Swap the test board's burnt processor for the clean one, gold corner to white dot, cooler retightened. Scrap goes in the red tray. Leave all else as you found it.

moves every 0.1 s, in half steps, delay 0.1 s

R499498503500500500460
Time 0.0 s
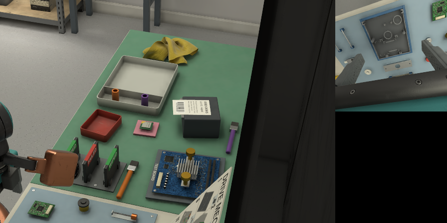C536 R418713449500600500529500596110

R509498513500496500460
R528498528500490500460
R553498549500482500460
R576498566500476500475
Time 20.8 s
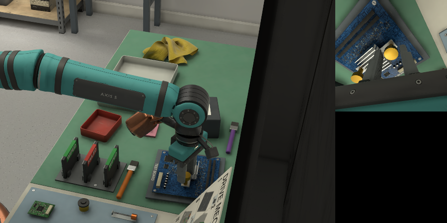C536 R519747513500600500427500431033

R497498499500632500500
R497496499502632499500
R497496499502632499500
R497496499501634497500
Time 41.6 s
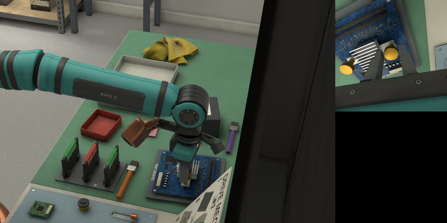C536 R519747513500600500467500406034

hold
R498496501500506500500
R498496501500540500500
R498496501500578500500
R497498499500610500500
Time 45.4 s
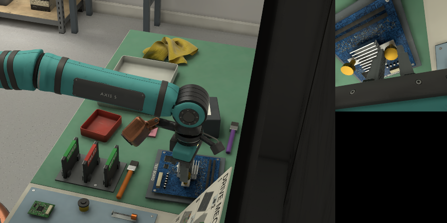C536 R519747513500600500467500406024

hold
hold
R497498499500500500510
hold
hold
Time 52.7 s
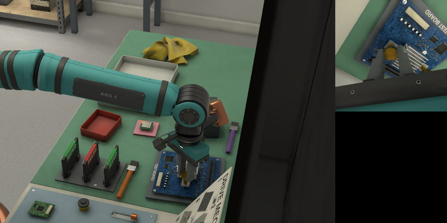C536 R519747513500600500427500568023

R499498498500374500500
R499498498500370500500
R497498499500368500500
R497498499500368500500
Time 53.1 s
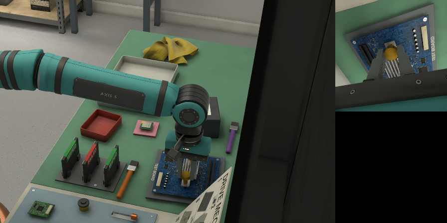C536 R519747513500600500400500507023

R497496499500366500500
R497496499500366500500
R497496499500366500500
R497494499500368500500
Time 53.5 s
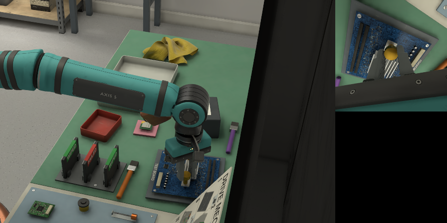C536 R519747513500600500420500440023

R497494499500374500500
R497494499500408500500
R497496499498446501500
hold
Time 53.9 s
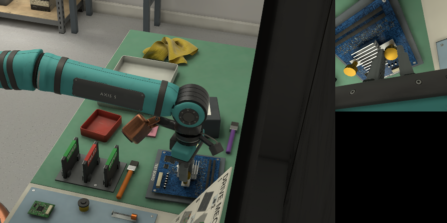C536 R519746513500600501464501407023

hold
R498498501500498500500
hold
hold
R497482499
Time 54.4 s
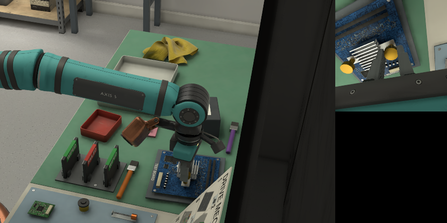C536 R519746513500600500467500405023

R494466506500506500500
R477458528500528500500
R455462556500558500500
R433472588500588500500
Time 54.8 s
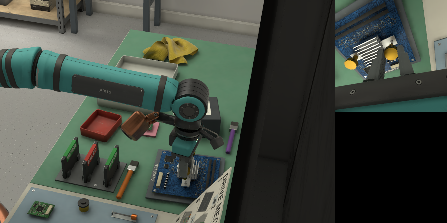C536 R517742516500600500457500410024

R418482605500608500500
R411494618502618499500
R409508619502622499500
R415532613502614499500
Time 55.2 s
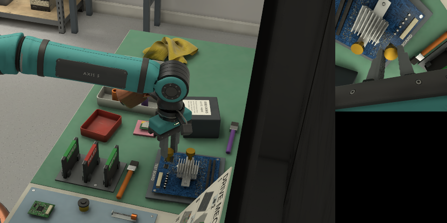C536 R504740533500600499413500450024

R424554600502600499500
R445566570503572501500
R465566541503544501500
R483552518
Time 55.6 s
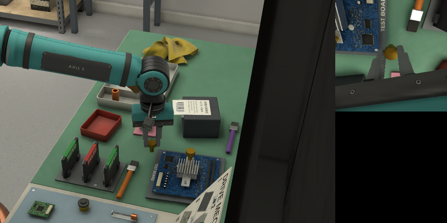C536 R495748545500600499400500491023

R492540506
R496524500
R497510499
hold
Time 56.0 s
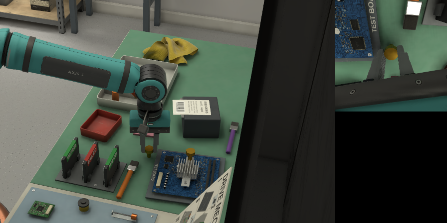C536 R494755547500600500400500496023

hold
R497498499499500498514
hold
hold
R497496499500500500500
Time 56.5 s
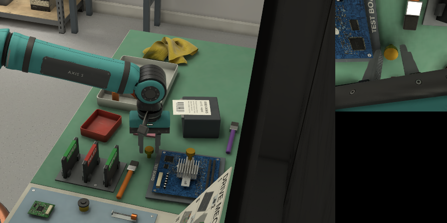C536 R494755547500600500400500496037

R499494498
R499476498
R499456498500506500500
R505434497500534500500
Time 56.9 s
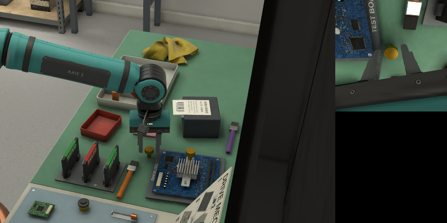C536 R494753547500600500400500497037

R512422493500568500500
R520430491500602500500
R526444489500622500500
R528460489500634500500
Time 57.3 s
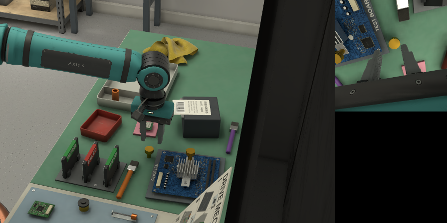C536 R497742546500600500408500540037

R528472489499638498500
R528480489499640498500
R528484489499640498500
R528488489499640498500
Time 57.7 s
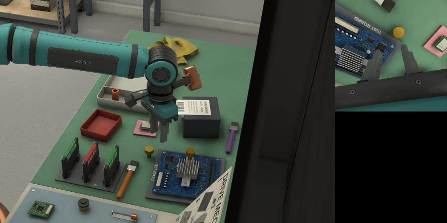C536 R501739544500600500451500587037

R528488489499640498500
R528492489500640500500
R528494489500640500500
R528496489500640500500
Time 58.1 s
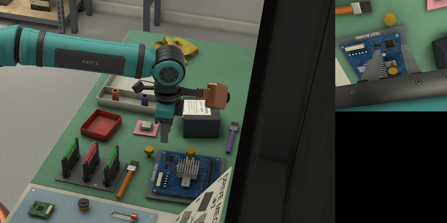C536 R506738543499600500533500594037

R528496489499640498500
R528496489499640498500
R528498489498638501500
R530498488498638501500
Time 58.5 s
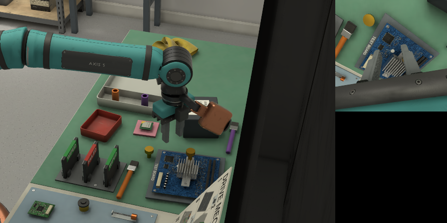C536 R511737541500600500589500546037

R530498488498640501500
R527500488500640500500
R527500488500640500500
R527500488500640500500
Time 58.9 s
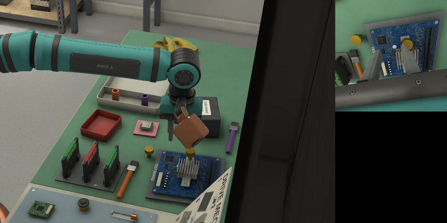C536 R516738540500600500596500473037

R528502489500640500500
R528504489500636500500
R527506490500630500500
R522510490500610500500
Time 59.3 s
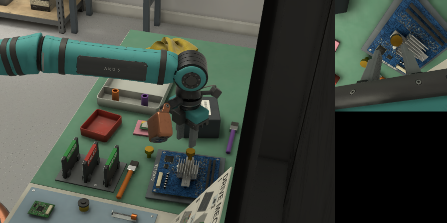C536 R520739538500600500553500415037

R517510493500584500500
R509508495500552500500
hold
hold
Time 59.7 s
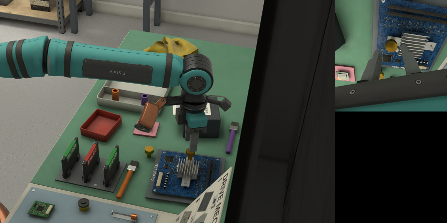C536 R523740537500600500518499402037

hold
hold
hold
R497512499
R497528499
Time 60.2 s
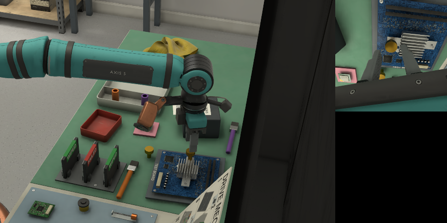C536 R523741537500600500517500402037

R497538499
R499538498
R497526499
hold
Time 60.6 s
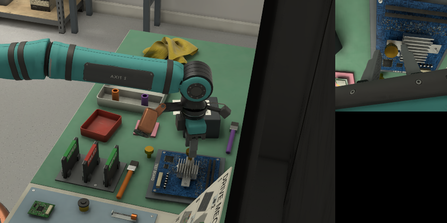C536 R523746537500600500518500402037

hold
R497498499500500500463
hold
hold
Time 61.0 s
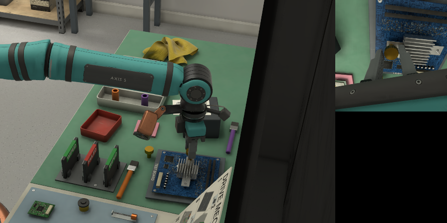C536 R523747537500600500518500402024

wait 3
R499496498502454499500
R499496498500408500500
R499496498500368500500
R497496499500352500500
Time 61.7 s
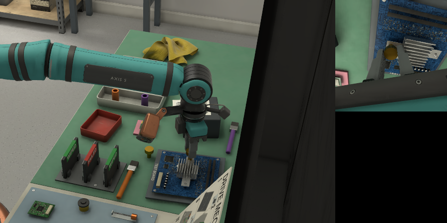C536 R523747537500600500543500410024

R497496499500346500500
R497496499500344500500
R497496499501344502500
R497496499501344502500
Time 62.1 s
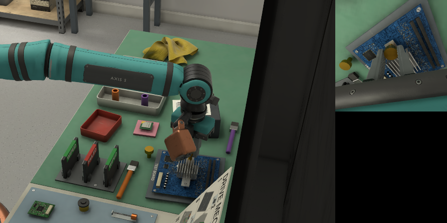C536 R523747537500600500592500460024

R497496499500346500500
R497496499500346500500
R497496499500344500500
R497496499500344500500
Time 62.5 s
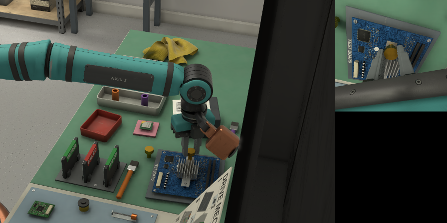C536 R523747537500600500587500550024

R497496499500344500500
R497496499500344500500
R497496499500344500500
R497496499500344500500
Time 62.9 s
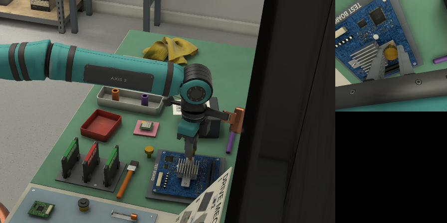C536 R523747537500600500521500598024

R497496499500344500500
R497496499500344500500
R497496499500346500500
R497496499500346500500
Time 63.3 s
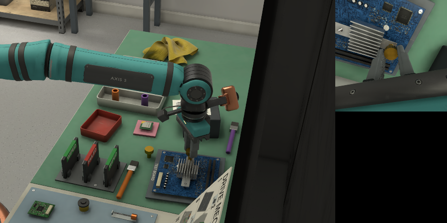C536 R523747537500600500441500581024

R496496497500344500500
R496496497500344500500
R496496497500344500500
R497496499500344500500
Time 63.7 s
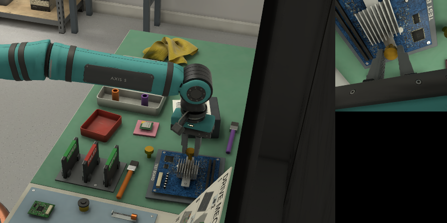C536 R523747537500600500401500510024

R497496499500344500500
R497496499500344500500
R497496499500344500500
R499496498500352500500
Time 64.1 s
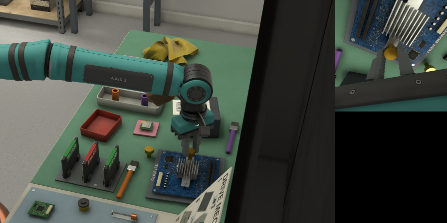C536 R523747537500600500419500441024

R499496498500392500500
R499496498500436500500
hold
hold
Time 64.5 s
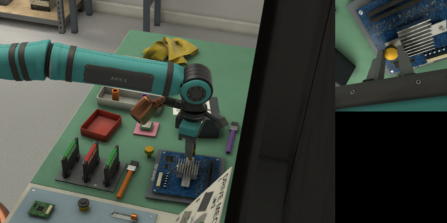C536 R523747537500600500472500404024

hold
hold
R499498498500502500510
hold
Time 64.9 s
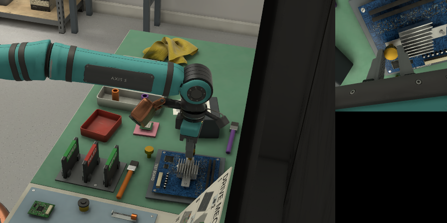C536 R523747537500600500476500403024

hold
R497496499
R496496500500508500500
R496496500500546500500
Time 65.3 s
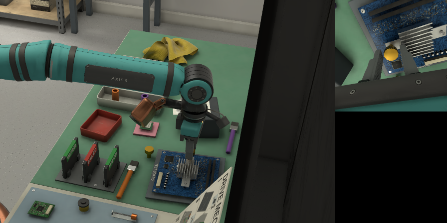C536 R523747537499600500475500403034

R497496499499592498500
R497496499499628498500
R497496499499646498500
R497498499502652499500
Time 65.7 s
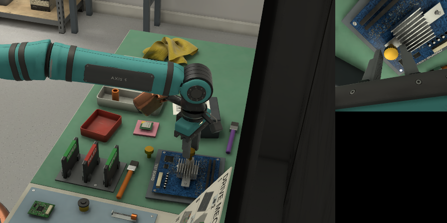C536 R523747537500600499427499431034

R497498499502654499500
R498498496502656499500
R497496499502656499500
R497496499500656500500
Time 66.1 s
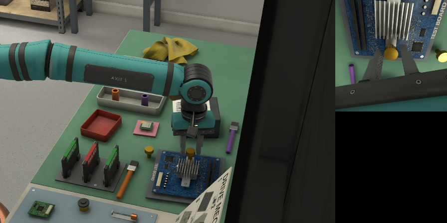C536 R523747537500600500400500508034

R497496499499654498500
R497496499499654498500
R497498499499654498500
R497496499499656498500
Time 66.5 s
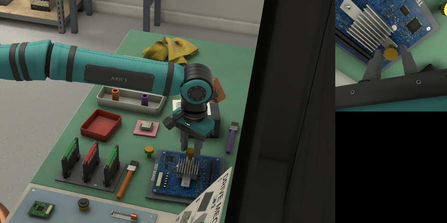C536 R523747537499600500438500579034

R497498499499656498500
R499496498499656498500
R497496499499654498500
R497496499499654498500
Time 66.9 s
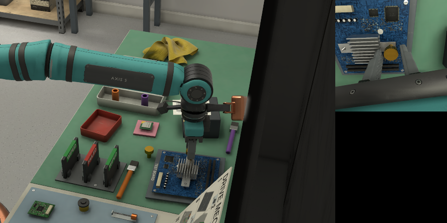C536 R523747537500600500517500598034

R497498499500654500500
R497498499500656500500
R499498498500656500500
R499496498500656500500
